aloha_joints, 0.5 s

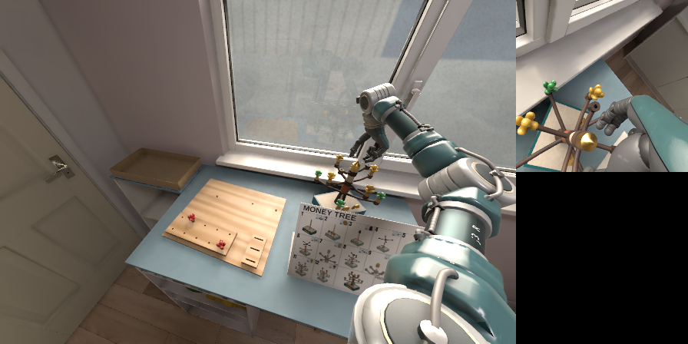R joints 74 81 -57 63 61 -108 96, 406 -667 1231, 15 28 -95, -50 -81 -32, 49, tips 15 15 124, 23 79 125, 6 79 125, -10 41 65, -22 39 59. Torso joints 885. Base. Head -30 40. Camera 126 -50 1616, 66 -38 -64, -50 -87 0
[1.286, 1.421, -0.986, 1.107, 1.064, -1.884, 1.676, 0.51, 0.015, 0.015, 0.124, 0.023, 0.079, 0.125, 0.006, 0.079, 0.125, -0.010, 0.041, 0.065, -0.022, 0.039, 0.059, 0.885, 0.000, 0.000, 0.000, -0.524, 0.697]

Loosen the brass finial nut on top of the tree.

[1.278, 1.423, -0.988, 1.107, 1.069, -1.876, 1.678, 0.51, 0.015, 0.017, 0.124, 0.023, 0.077, 0.125, 0.006, 0.076, 0.125, -0.010, 0.041, 0.067, -0.021, 0.039, 0.060, 0.885, 0.000, 0.000, 0.000, -0.523, 0.697]
